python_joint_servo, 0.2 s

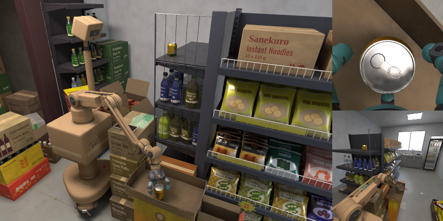R joints 12 79 134 -16 69 158, 779 -221 647, 30 -33 -90, -94 -26 -22, 96, tips 0 -59 119, 51 29 119, -51 29 120. Torso joints 10. Camera 1176 -1101 1677, -34 82 -46, 92 40 3
arm.servo_j([0.216, 1.380, 2.333, -0.276, 1.202, 2.751])
arm.gripper.move(0.096)
arm.move_thumb(0.000, -0.059, 0.119)
arm.move_index(0.051, 0.029, 0.119)
arm.move_middle(-0.051, 0.029, 0.120)
torso.move(0.010)

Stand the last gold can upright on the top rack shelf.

arm.servo_j([0.216, 1.425, 2.343, -0.275, 1.203, 2.751])
arm.gripper.move(0.097)
arm.move_index(0.051, 0.030, 0.119)
arm.move_middle(-0.051, 0.030, 0.120)
